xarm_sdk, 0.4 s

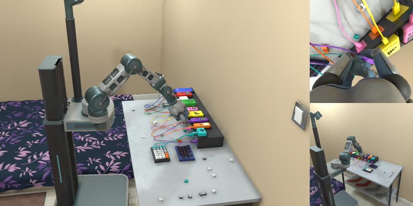R 628 12 91, 52 6 -85, 85 9 52, 0, tips 0 21 128, 10 0 158, 0 -19 95, -12 0 158. Base. Camera 321 -1707 1115, 6 89 -46, 100 -6 2
arm.set_servo_cartesian([627.9, 11.5, 90.8, 148.4, -0.1, 96.3])
arm.set_gripper_position(0)
arm.move_thumb(0.0, 21.5, 128.0)
arm.move_index(9.7, 0.0, 158.4)
arm.move_middle(0.0, -18.7, 95.3)
arm.move_ring(-11.7, 0.0, 158.4)
base.move(0.0, 0.0, 0.0)

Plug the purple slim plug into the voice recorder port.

arm.set_servo_cartesian([629.2, 11.8, 91.0, 148.3, 0.0, 96.4])
arm.move_thumb(0.0, 27.4, 121.6)
arm.move_index(22.4, 0.0, 158.7)
arm.move_middle(0.0, -23.3, 98.0)
arm.move_ring(-17.7, 0.0, 158.0)
base.move(-0.3, 0.0, 0.0)
